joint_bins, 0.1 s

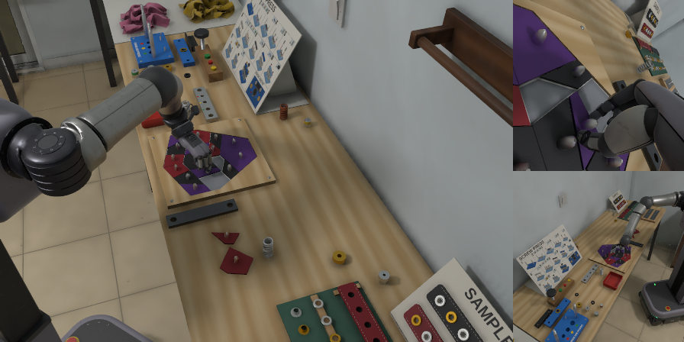R joints 95 3 33 66 106 80 -23, 508 -134 17, -2 -6 -100, -21 -98 7, 9, tips 13 25 104, 12 55 106, 5 37 58, -8 35 52. Torso joints 825. Base. Camera -319 -830 1002, 62 39 -68, 52 -85 -1

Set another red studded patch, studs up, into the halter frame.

139 136 130 144 127 123 132 27 128 128 128 128 128 128 128 128 128 128 128 128 128 128 128 128
